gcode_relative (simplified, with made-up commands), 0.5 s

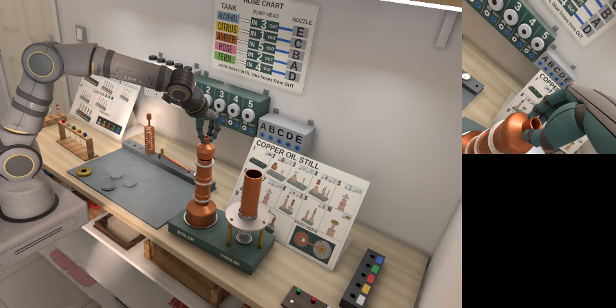R 459 -296 1111, 0 0 -100, 98 -17 0, 13, tips 13 26 105, 20 51 106, 5 51 105. Base. Camera -276 -867 1590, 73 48 -49, 59 -81 9

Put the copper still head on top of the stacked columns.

G91 G1 X1.0 Y0.7 Z-8.6 A0.4 B-0.6 C0.0 S0.1
